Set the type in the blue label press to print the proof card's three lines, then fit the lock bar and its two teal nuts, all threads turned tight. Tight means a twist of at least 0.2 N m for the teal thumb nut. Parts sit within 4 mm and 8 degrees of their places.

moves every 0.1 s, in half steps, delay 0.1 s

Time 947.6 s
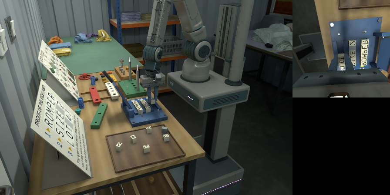C526 R503623493500600499406500465021e528487526

R498506506
R498512506
R498514504
R500514502
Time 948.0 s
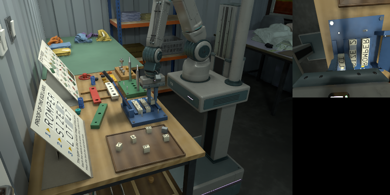C526 R503625494500600499406500465021e527488526

R500510502
hold
hold
hold
R500500500500500500510
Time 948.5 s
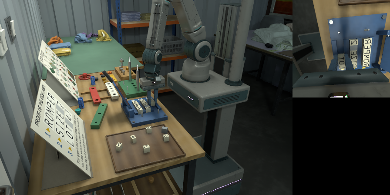C526 R503627494500600499406500465021e525489524

R500500500500500500508
hold
hold
R500494500
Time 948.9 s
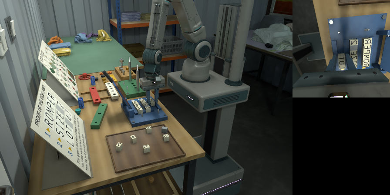C526 R503627494500600499406500465029e525489524

R502482498
R510464486
R524444464
R538444438
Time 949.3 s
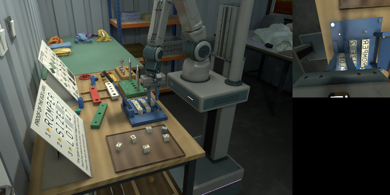C526 R504622492500600499406500465029e528487526

R548462414
R546484396500510498500
R540496386500526498500
R528502382500548500500
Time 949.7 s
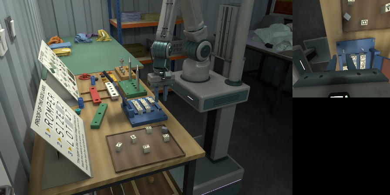C526 R514615471500600500404500473029e535486520

R514506380500568500500
R502520390500576500500
R494544406498574500500
R492554432498558500500
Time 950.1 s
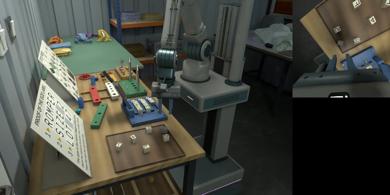C526 R515619448500600500403500523029e532494502

R494544464498534500500
R496526488
R498510498498504500500
hold
